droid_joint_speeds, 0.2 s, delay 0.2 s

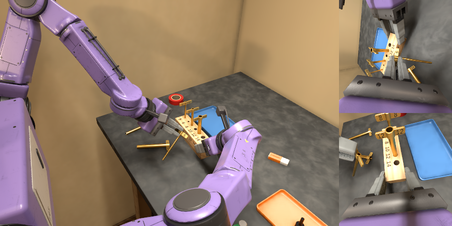R joints 101 11 63 62 141 57 -85, 595 86 43, -4 71 -70, 100 5 0, 50. L joints 157 20 28 132 54 39 24, 512 135 100, 70 -5 -71, -70 -18 -69, 10. Torso joints 666. Camera 219 -481 658, 32 74 -59, 91 -40 -1

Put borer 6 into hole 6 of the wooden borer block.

[0.00, 0.00, 0.00, 0.00, 0.00, 0.00, 0.00, 0.56, 0.01, -0.32, -0.10, 0.11, -0.72, 0.77, 0.40, 1.00, 0.000]
